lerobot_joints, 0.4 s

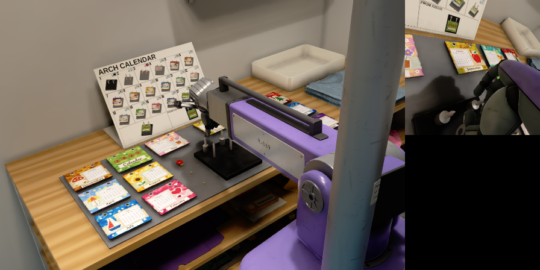R joints 12 84 100 -28 -58 50, 693 -198 87, 0 0 -100, 60 -80 0, 11, tips 17 27 104, 17 69 105, 6 36 87, -9 31 78, -18 33 70. Torso joints 687. Base. Camera -244 536 785, 69 -51 -51, -63 -78 -6
{"j1.pos": 11.9, "j2.pos": 84.2, "j3.pos": 99.6, "j4.pos": -27.7, "j5.pos": -58.0, "j6.pos": 50.4, "grip.pos": 12, "thumb_x.pos": 17.2, "thumb_y.pos": 26.7, "thumb_z.pos": 103.7, "index_x.pos": 17.4, "index_y.pos": 68.7, "index_z.pos": 105.2, "middle_x.pos": 5.9, "middle_y.pos": 36.1, "middle_z.pos": 87.4, "ring_x.pos": -9.0, "ring_y.pos": 30.9, "ring_z.pos": 78.1, "little_x.pos": -18.3, "little_y.pos": 32.6, "little_z.pos": 69.6, "t1.pos": 687.3, "forward.pos": 0.0, "left.pos": 0.0, "turn_left.pos": 0.0}

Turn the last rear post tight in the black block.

{"j1.pos": 21.0, "j2.pos": 84.0, "j3.pos": 95.3, "j4.pos": -5.1, "j5.pos": -47.3, "j6.pos": 8.8, "grip.pos": 12, "thumb_x.pos": 16.4, "thumb_y.pos": 26.3, "thumb_z.pos": 104.4, "index_x.pos": 17.3, "index_y.pos": 68.7, "index_z.pos": 105.2, "middle_x.pos": 5.8, "middle_y.pos": 36.2, "middle_z.pos": 87.6, "ring_x.pos": -9.0, "ring_y.pos": 30.8, "ring_z.pos": 77.0, "little_x.pos": -17.9, "little_y.pos": 32.9, "little_z.pos": 69.6, "t1.pos": 687.3, "forward.pos": 0.1, "left.pos": 0.0, "turn_left.pos": 0.0}
